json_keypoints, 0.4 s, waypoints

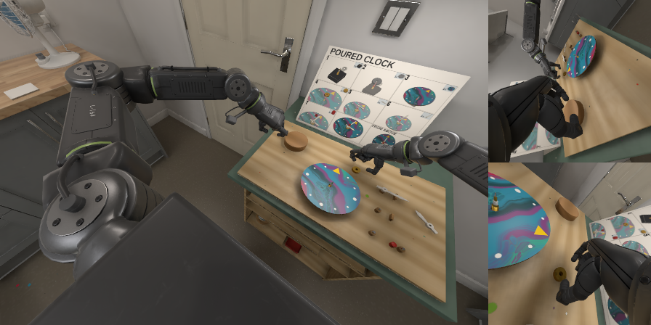R 612 -86 41, -1 0 -100, 35 94 0, 24, tips 13 14 90, 14 65 92, 5 37 62, -8 34 55, -18 33 50. L 493 204 121, 33 0 -95, -17 98 -6, 18, tips 14 -18 90, 14 -60 91, 5 -37 62, -8 -34 55, -18 -33 50. Base. Camera 114 45 502, 48 35 -80, 59 -81 0
{"right": {"points": [612.8, -86.7, 161.1, 604.3, -107.2, 41.1, 619.7, -65.5, 41.1], "thumb": [13.0, 13.9, 90.4], "index": [13.5, 65.2, 91.8], "middle": [5.0, 36.7, 62.0], "ring": [-8.0, 34.2, 54.9], "little": [-18.0, 32.9, 49.7]}, "left": {"points": [453.6, 203.6, 234.4, 489.6, 222.1, 119.8, 495.9, 185.0, 122.0], "thumb": [14.2, -18.2, 90.3], "index": [14.0, -60.4, 91.1], "middle": [5.2, -36.7, 62.1], "ring": [-8.3, -33.7, 55.4], "little": [-17.9, -32.7, 50.2]}, "base": [0.0, 0.0, 0.000]}

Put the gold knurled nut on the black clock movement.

{"right": {"points": [613.0, -86.7, 157.1, 604.8, -107.4, 37.1, 620.4, -65.6, 37.1], "thumb": [13.0, 13.6, 90.0], "index": [12.7, 65.0, 91.1], "middle": [5.0, 36.7, 62.1], "ring": [-8.0, 34.2, 55.0], "little": [-17.8, 32.9, 49.7]}, "left": {"points": [453.8, 203.6, 234.3, 489.6, 222.2, 119.7, 495.9, 184.8, 121.9], "thumb": [14.2, -17.7, 90.4], "index": [13.9, -60.7, 91.2], "middle": [5.6, -36.7, 62.1], "ring": [-8.4, -33.3, 55.4], "little": [-17.2, -32.7, 49.8]}, "base": [0.0, 0.1, 0.000]}
